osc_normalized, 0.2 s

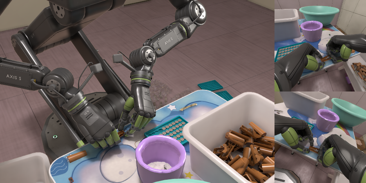R 340 -213 5, 5 35 -93, 99 -10 1, 0, tips 17 40 105, 19 52 107, 6 44 67, -10 42 59, -22 41 54. L 342 -168 14, -13 -59 -80, -98 22 0, 5, tips 16 -32 125, 16 -61 125, 6 -44 66, -10 -41 59, -22 -40 53. Camera 827 -602 624, -57 57 -59, 71 71 0

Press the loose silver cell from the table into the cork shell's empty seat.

[0.003, 0.013, -0.004, 0.000, 0.000, 0.000, 1.00, 0.010, 0.071, -0.040, 0.018, -0.061, -0.037, 0.000, 0.000, 0.000, 0.001, 0.001, 0.012, 0.000, 0.000, 0.000, 0.000, 0.000, 0.000, 0.000, 0.000, 0.000, 1.00, 0.000, 0.000, 0.000, 0.000, 0.000, 0.000, 0.000, 0.000, 0.000, 0.000, 0.000, 0.000, 0.000, 0.000, 0.000]
